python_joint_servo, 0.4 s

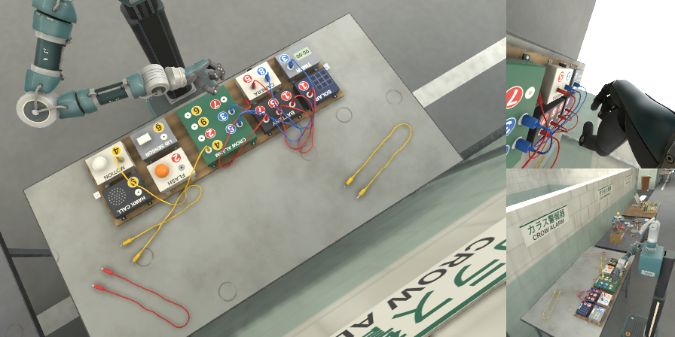R joints 45 49 -85 129 46 -18 -72, 367 88 154, 70 57 -44, -64 77 -3, 11, tips 17 28 106, 17 66 108, 6 43 74, -10 40 66, -22 39 60. Torso joints 791. Base. Camera 876 -108 1187, -20 12 -97, 52 86 0
arm.servo_j([0.788, 0.848, -1.482, 2.245, 0.810, -0.307, -1.265])
arm.gripper.move(0.011)
arm.move_thumb(0.017, 0.028, 0.106)
arm.move_index(0.017, 0.066, 0.108)
arm.move_middle(0.006, 0.043, 0.074)
arm.move_ring(-0.010, 0.040, 0.066)
arm.move_little(-0.022, 0.039, 0.060)
torso.move(0.791)
base.move(0.000, 0.000, 0.000)

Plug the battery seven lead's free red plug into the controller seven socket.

arm.servo_j([0.828, 0.799, -1.477, 2.212, 0.857, -0.373, -1.223])
arm.move_index(0.017, 0.065, 0.108)
arm.move_middle(0.006, 0.043, 0.075)
arm.move_little(-0.021, 0.039, 0.059)
